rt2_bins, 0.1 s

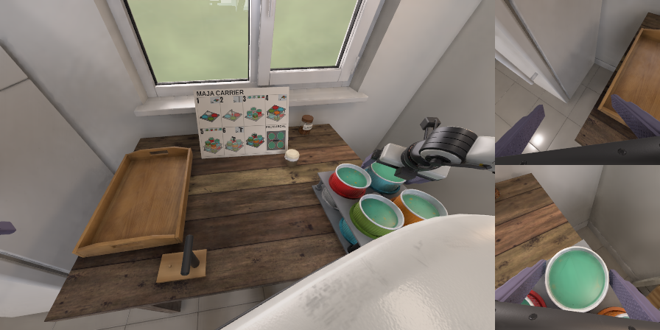R 291 -616 127, 30 -48 -83, -84 -54 0, 119. L 434 404 232, 48 21 -85, 39 -92 0, 128. Base. Camera 144 -33 546, 64 -29 -72, -41 -91 0

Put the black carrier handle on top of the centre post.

0 128 128 138 128 128 128 18 128 128 128 128 128 128 0 128 128 128
